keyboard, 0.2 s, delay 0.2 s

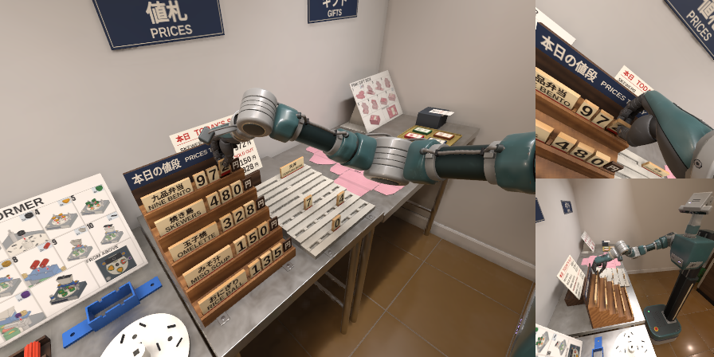R -146 303 576, -19 96 23, -61 -29 74, 3, tips 15 38 124, 24 56 125, 6 57 125, -10 42 56, -22 42 51. Base. Camera 519, -5 54 84, 100 9 0

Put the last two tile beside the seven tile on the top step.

> f5 s1 x3
